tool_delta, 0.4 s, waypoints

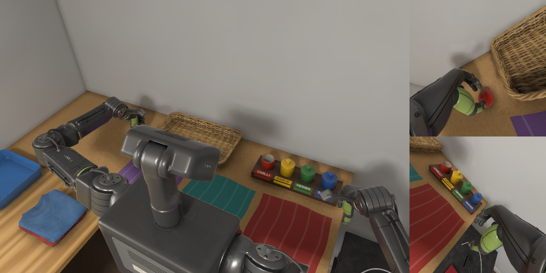R 375 831 576, 0 100 0, 24 0 97, 43, tips 15 18 124, 24 76 126, 6 76 125, -10 40 66, -22 39 59. L -338 923 1107, 0 100 0, -24 0 -97, 32, tips 15 -23 124, 23 -70 125, 6 -70 125, -10 -40 66, -21 -39 59. Base. Camera 971, -3 66 75, 100 5 0

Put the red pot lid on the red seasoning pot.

R500500500500500500501t500499500i500500500m500499500r500500500l500500500 L499500520501499499501t500500500i500501500m500501500r500500500l500500500 B500500500
